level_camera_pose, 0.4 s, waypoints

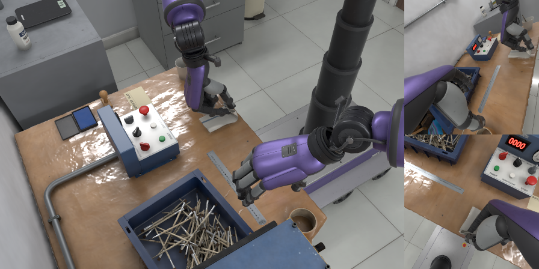R 41 1086 966, 69 71 13, -63 69 -36, 0, tips 27 70 216, 29 94 219, 11 79 110, -18 75 98, -39 73 89. L 152 972 563, 0 100 0, 100 0 -9, 112, tips 26 -13 218, 37 -151 219, 7 -151 219, -22 -152 213, -48 -156 191. Camera 1129, -4 79 61, 100 5 0
R510771491569571513437569464000t500500500i500500500m500500500r500500500l500500500 L538743391500600500600500491112t500500500i500500500m500500500r500500500l500500500

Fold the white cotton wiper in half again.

R503771487570570514438570464000t504532487i506467485m500499500r499500500l501500500 Lt500501500
